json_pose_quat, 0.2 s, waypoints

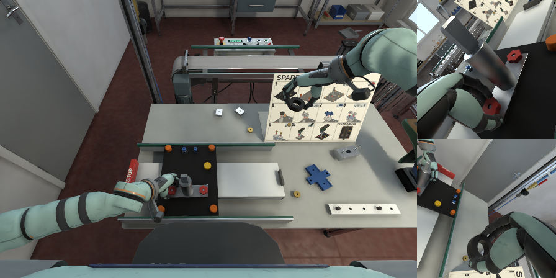R 459 -250 341, 0 0 -100, 50 87 0, 38, tips 13 13 104, 18 63 105, 3 64 105. L 292 128 89, -1 -7 -100, -88 48 -2, 32, tips 14 -18 104, 20 -62 105, 5 -63 105. Base. Head 0 54. Camera 76 0 718, 57 0 -82, 0 -100 0
{"right": {"position": [0.459, -0.250, 0.341], "rotation": [0.000, -0.257, -0.966, 0.001], "gripper": 0.038, "thumb": [0.013, 0.013, 0.104], "index": [0.018, 0.063, 0.105], "middle": [0.003, 0.064, 0.105]}, "left": {"position": [0.292, 0.128, 0.089], "rotation": [0.022, 0.510, -0.859, 0.026], "gripper": 0.032, "thumb": [0.014, -0.018, 0.104], "index": [0.020, -0.062, 0.105], "middle": [0.005, -0.063, 0.105]}, "base": [0.000, 0.000, 0.000], "head": [0.001, 0.948]}

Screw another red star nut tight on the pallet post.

{"right": {"position": [0.459, -0.251, 0.341], "rotation": [0.000, -0.260, -0.966, 0.002], "gripper": 0.024, "thumb": [0.014, 0.030, 0.101], "index": [0.017, 0.053, 0.103], "middle": [0.004, 0.058, 0.103]}, "left": {"rotation": [0.024, 0.786, -0.617, 0.022], "gripper": 0.036, "thumb": [0.013, -0.015, 0.104], "index": [0.020, -0.063, 0.105], "middle": [0.005, -0.064, 0.105]}}
